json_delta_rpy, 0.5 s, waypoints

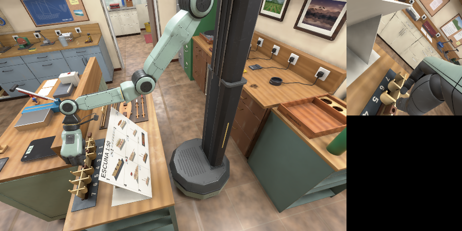R 731 217 153, 17 -2 -98, 9 100 0, 2, tips 20 41 148, 21 71 150, 8 52 88, -13 49 79. Base. Camera 373 736 796, -15 -72 -68, -96 27 -7

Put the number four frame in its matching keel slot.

{"arm": {"position": {"x": -13.7, "y": -187.8, "z": 5.1}, "rotation": {"roll": -0.2, "pitch": 0.2, "yaw": -33.9}, "thumb": {"thumb_x": 0.0, "thumb_y": 0.2, "thumb_z": 0.0}, "index": {"index_x": 0.0, "index_y": -0.3, "index_z": 0.0}, "middle": {"middle_x": -0.4, "middle_y": 0.1, "middle_z": 1.2}, "ring": {"ring_x": 0.0, "ring_y": 0.0, "ring_z": -0.2}}}
